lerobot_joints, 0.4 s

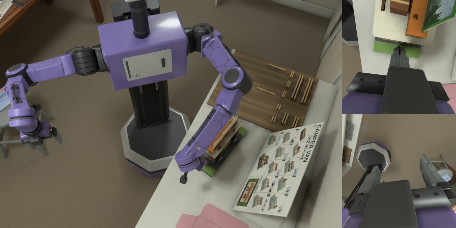R joints 135 109 68 124 -26 -152 82, 328 -461 231, 0 0 -100, 0 -100 0, 94. L joints 104 13 55 78 -32 -110 -142, 489 128 82, -27 37 -89, 80 60 0, 3. Torso joints 740. Base. Camera 918 -74 1298, -48 10 -87, 24 97 -3
{"right_j1.pos": 134.7, "right_j2.pos": 108.6, "right_j3.pos": 67.6, "right_j4.pos": 124.3, "right_j5.pos": -25.8, "right_j6.pos": -151.9, "right_j7.pos": 82.0, "right_grip.pos": 100, "left_j1.pos": 104.0, "left_j2.pos": 12.9, "left_j3.pos": 55.1, "left_j4.pos": 78.4, "left_j5.pos": -31.8, "left_j6.pos": -109.6, "left_j7.pos": -142.4, "left_grip.pos": 3, "t1.pos": 740.4, "forward.pos": 0.0, "left.pos": 0.0, "turn_left.pos": 0.0}

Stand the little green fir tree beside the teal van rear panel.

{"right_j1.pos": 134.7, "right_j2.pos": 108.0, "right_j3.pos": 67.6, "right_j4.pos": 124.1, "right_j5.pos": -25.8, "right_j6.pos": -151.8, "right_j7.pos": 82.1, "right_grip.pos": 100, "left_j1.pos": 103.2, "left_j2.pos": 14.5, "left_j3.pos": 55.4, "left_j4.pos": 79.8, "left_j5.pos": -33.7, "left_j6.pos": -107.8, "left_j7.pos": -143.2, "left_grip.pos": 0, "t1.pos": 739.4, "forward.pos": -0.1, "left.pos": 0.0, "turn_left.pos": 0.0}
